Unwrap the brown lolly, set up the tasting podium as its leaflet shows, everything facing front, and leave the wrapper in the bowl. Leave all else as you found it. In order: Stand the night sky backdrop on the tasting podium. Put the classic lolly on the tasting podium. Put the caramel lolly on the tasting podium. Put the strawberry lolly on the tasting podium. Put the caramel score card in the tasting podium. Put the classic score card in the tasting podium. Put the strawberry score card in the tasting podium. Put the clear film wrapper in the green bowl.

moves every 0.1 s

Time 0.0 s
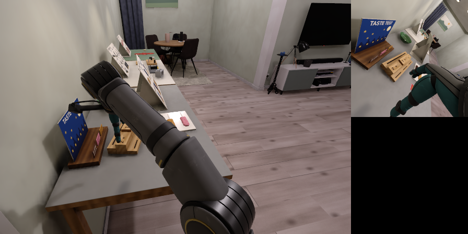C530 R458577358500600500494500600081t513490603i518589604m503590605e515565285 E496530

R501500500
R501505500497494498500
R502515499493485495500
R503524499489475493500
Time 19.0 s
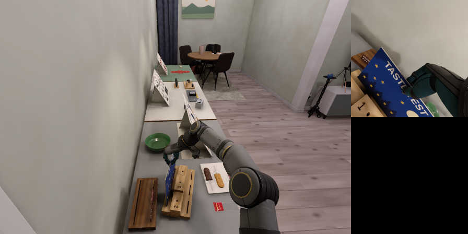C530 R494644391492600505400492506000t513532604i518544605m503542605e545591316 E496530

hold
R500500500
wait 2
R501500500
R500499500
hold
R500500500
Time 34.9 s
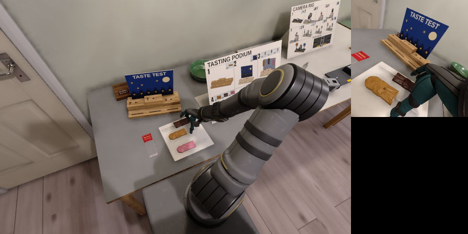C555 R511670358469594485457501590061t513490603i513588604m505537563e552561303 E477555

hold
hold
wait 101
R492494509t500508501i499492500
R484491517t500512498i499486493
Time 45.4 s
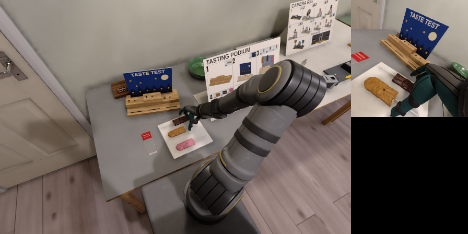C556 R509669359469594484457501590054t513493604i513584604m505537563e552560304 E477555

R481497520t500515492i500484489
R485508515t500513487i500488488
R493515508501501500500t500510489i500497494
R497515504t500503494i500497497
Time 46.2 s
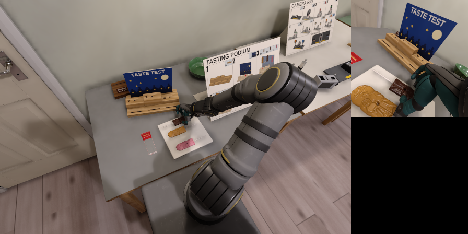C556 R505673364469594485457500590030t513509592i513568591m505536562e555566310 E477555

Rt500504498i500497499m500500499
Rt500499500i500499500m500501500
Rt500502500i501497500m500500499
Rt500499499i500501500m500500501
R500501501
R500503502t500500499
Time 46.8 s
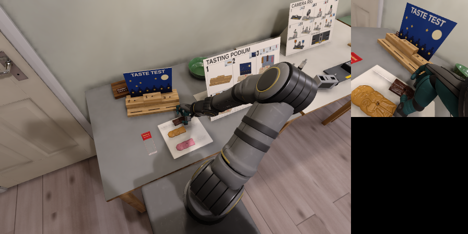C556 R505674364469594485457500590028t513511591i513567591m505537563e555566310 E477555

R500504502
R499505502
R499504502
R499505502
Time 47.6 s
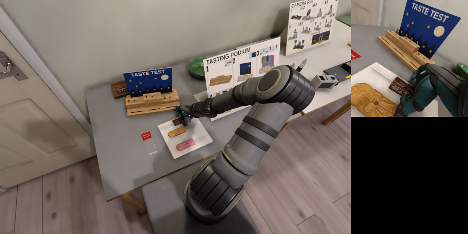C556 R504677365469594485457500590028t513511591i513567591m505537563e557570312 E477555

R500504502500501500500
R499502504
R498501505
R498500505
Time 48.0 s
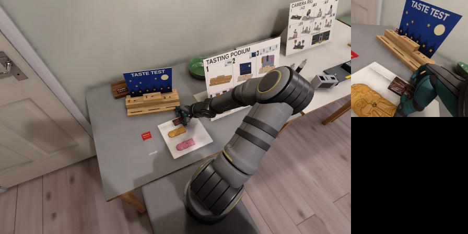C556 R504678366469594485458500591028t513511591i513567591m505537563e558571312 E477555

R498500505
R498500505
R498500504
R498500504
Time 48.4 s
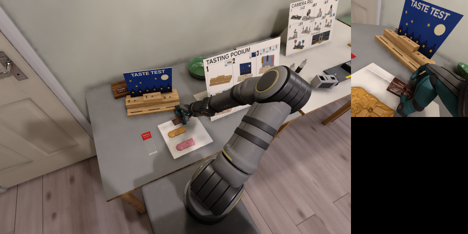C556 R503678367469594485458500591029t513511591i513567591m505537563e557572313 E477555

R499501503
R499503502
R500505501
R500505501
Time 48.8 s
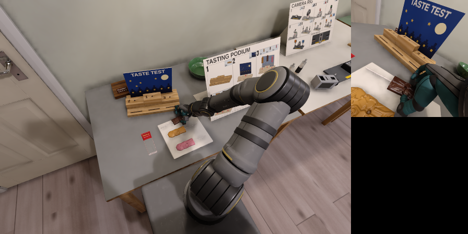C556 R503679368469594485458500591029t513511591i513567591m505537563e557573314 E477555

R500505501
R500504500
R500500500
hold
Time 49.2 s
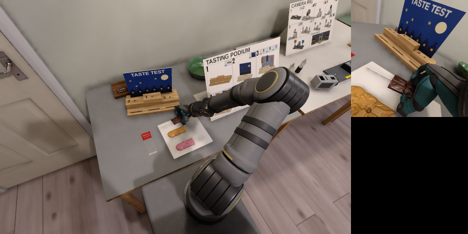C556 R503679368469594485458500591028t513512590i513567591m505537563e558573315 E477555

hold
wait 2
Rt499500500
Rt500505500i500495500
hold
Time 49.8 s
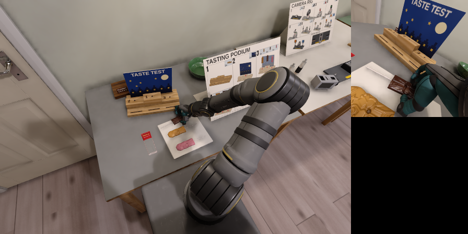C556 R503679368469594485458500591027t513512591i513567591m505537563e558573314 E477555

hold
Rt501503500i501495500
Ri501495500
hold
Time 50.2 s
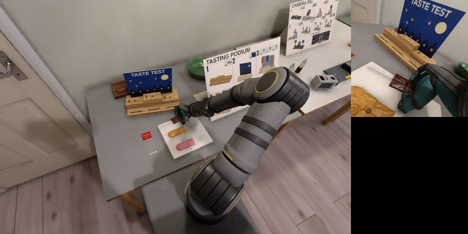C556 R503679368469594485458500591019t514516591i514560591m505537563e558573314 E477555

Rt499496500
Rt499502499i500497499m500500499
Rt500506499i501495498m500500497
Rt500506499
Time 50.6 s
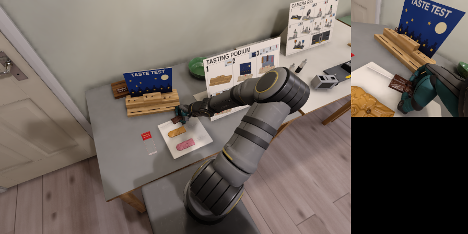C556 R503679368469594485458500591018t513516590i514558591m505537562e558573314 E477555

Ri501495499m500500497
Rt500505499m500500497
R499498501i500493498
R499494501t500506498m500500497
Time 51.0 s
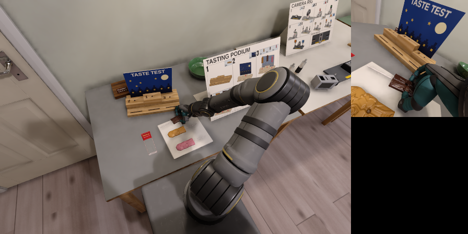C556 R503679368469594485458500591017t514518591i514558592m505537558e558573314 E477555

R499489501i501492497
R500483500t501507498i502491497m500500497
R500478500
R500474500t500505498i501493498m500500498
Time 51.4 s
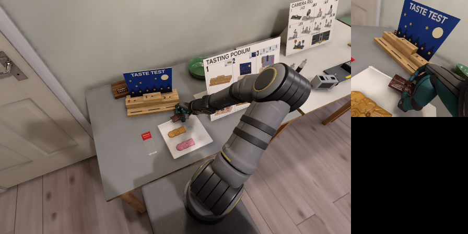C556 R503674368469594486458500591017t514518591i515558592m505537555e554568312 E477555

R500477500m500501498
R500485500
Ri501493497
hold
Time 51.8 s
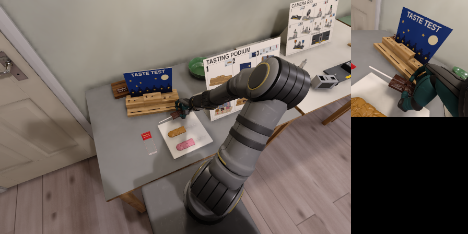C556 R503668368469594485458500591018t514518591i514558592m505538553e549562309 E477555

hold
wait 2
R497495513498503502500
R494489524495507505500
R492482526490514509500
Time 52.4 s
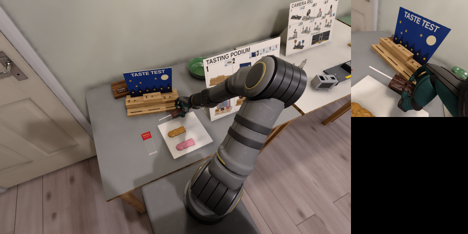C556 R502667371466593484460501592018t514518591i514558592m505538553e546562311 E477555

R492479517486520514500
R493476507482526517500
R494475502481528519500t499506497i501491496
R494475500479529520500t499507497i501490496
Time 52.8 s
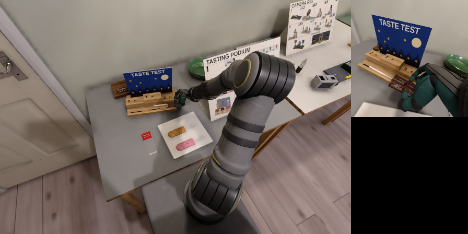C556 R499659375446581480485514598018t514518591i514558592m505538553e540559309 E477555

R493475500479528520500t500508497
R493475499479528520500t500507497i502491496
R493475499479528520500t500505498i502492497
R493475498479528520500
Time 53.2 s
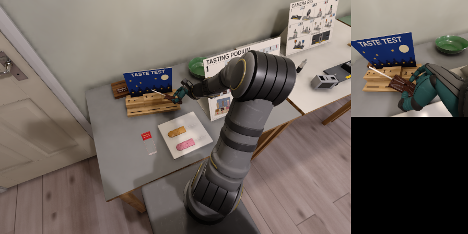C556 R496650375422561485511538592018t514518591i515558592m505538553e537555305 E477555

R493475498478528521500
R492477497478527521500
R491478497478527521500i500493497
R490481497478526521500
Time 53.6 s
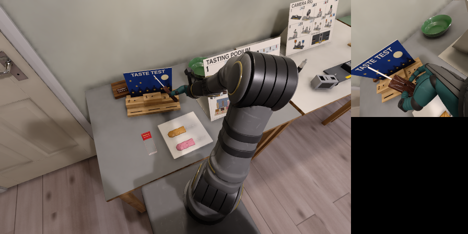C556 R493641375407537500526564572018t514518591i515558592m505538553e533552300 E477555

R490483497477525521500
R489486497477524521500
R488487497476524522500
R488488496476523522500
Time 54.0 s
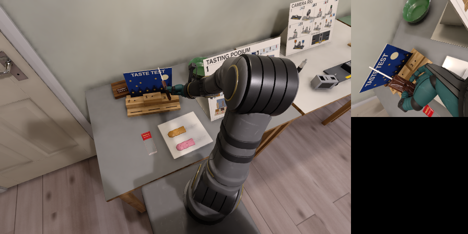C556 R489635374404516522524587544018t514518591i514558592m505538553e531550296 E477555

R487487496476523522500
R487487495475522522500
R486487496475522522500
R487487496474521522500
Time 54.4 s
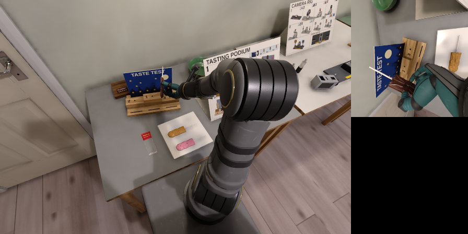C556 R485630374411501545507599512018t514518591i514558592m505538553e528548292 E477555

R487487497474521522500
R487489499474521522500
R487492502474521522500
R488497507475522521500
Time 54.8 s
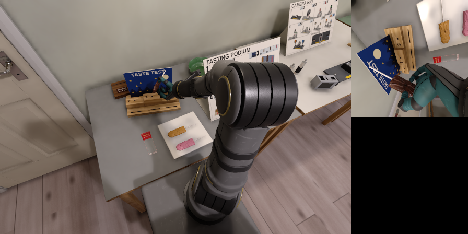C556 R480626374425496567480596483018t514518591i514558592m505538553e526547289 E477555

R489500512475522521500
R489503515475523522500
R489504517476523522500
R489505517476523523500
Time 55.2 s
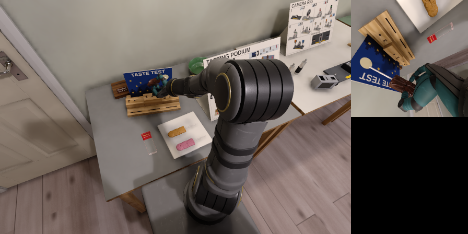C556 R477626379447502584449579466018t514518591i514558592m505538553e526548292 E477555

R489505517476522523500
R489504517476521524500
R490504518476521524500
R489503518476520524500e507508518
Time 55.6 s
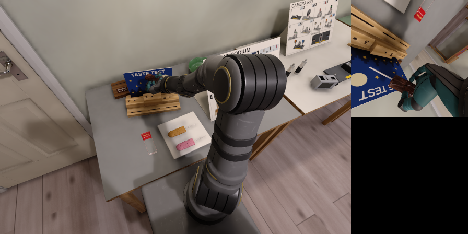C556 R474628385467516593422551464018t514518591i514558592m505538553e527550298 E477555

R490504518476519525500t499505498
R491504518477518525500
R492506517479517525500
R493510515484514521500
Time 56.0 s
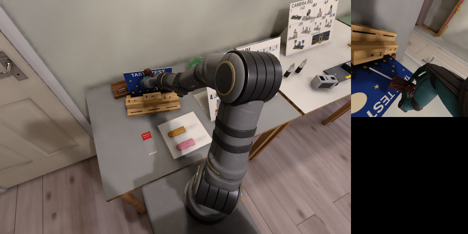C556 R471631391481534592405515475018t513518591i514558592m505538553e530554305 E477555

R495515511489510515500
R497517506494505508500
R499515502
R500509500
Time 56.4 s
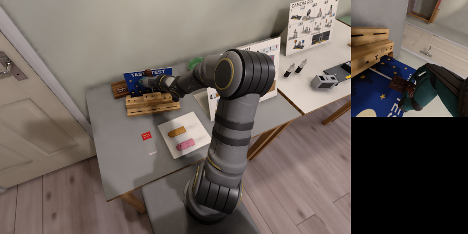C556 R470636394484541590402500482018t513518591i514558592m505538553e531558311 E477555

hold
hold
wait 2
R501501500500501501500
R501502499499501503500
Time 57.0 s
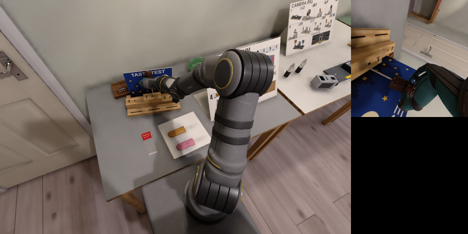C556 R470637394484541590402500483018t513518591i514558592m505538553e531558311 E477555

R501504498499500504500
R500504498498500505500
R500504498499500504500
R500504499499500503500
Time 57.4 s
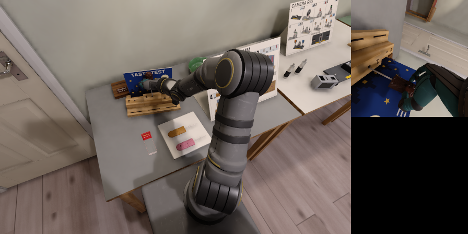C556 R470639393482542589402494483018t513518591i514558592m505538553e532559313 E477555

R501504500
R501504500
R501504500
R500504500
